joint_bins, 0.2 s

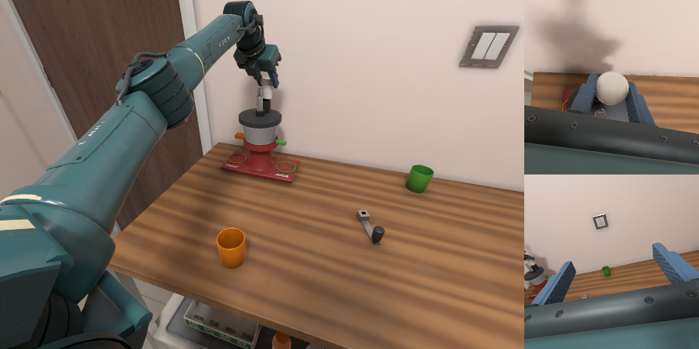R joints 28 96 31 139 -101 59 52, 367 -262 478, 97 24 -7, 24 -97 1, 110. L joints 103 33 -77 25 -102 69 -4, 725 456 280, 63 6 -77, 9 -100 0, 40. Torso joints 373. Base. Head 34 34. Camera 102 50 459, 68 47 -56, 57 -82 0

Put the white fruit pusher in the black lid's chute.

128 129 128 128 128 128 128 255 126 125 130 116 131 126 118 70 128 128 128 128 128 128
